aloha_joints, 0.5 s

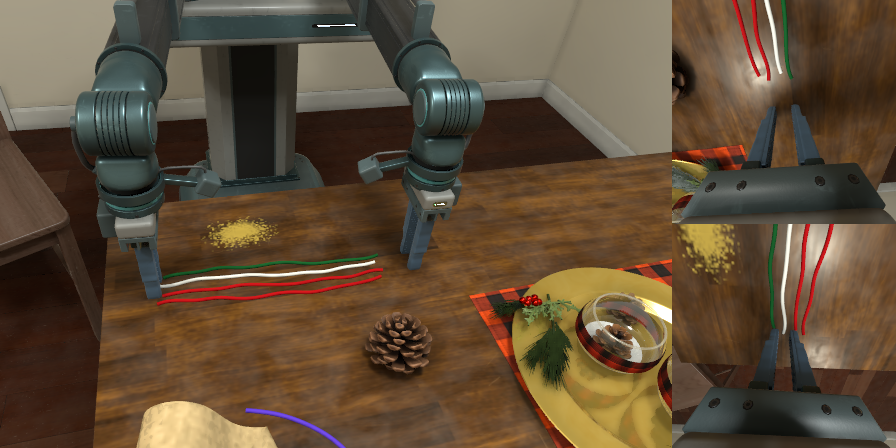R joints 7 156 167 0 -90 86, 767 -253 13, -1 0 -100, 100 -5 -1, 15. L joints -5 146 186 0 -90 93, 780 103 13, 0 0 -100, -100 4 0, 22. Torso joints 523. Camera 1261 -184 542, -71 25 -66, 26 96 8
[-0.092, 0.146, 0.186, -0.001, -1.571, 1.627, 0.27, 0.114, 0.156, 0.167, -0.002, -1.578, 1.506, 0.19, 0.523]

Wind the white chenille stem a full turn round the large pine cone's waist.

[-0.091, 0.146, 0.186, -0.001, -1.570, 1.627, 0.27, 0.102, 0.155, 0.166, -0.004, -1.575, 1.526, 0.19, 0.523]
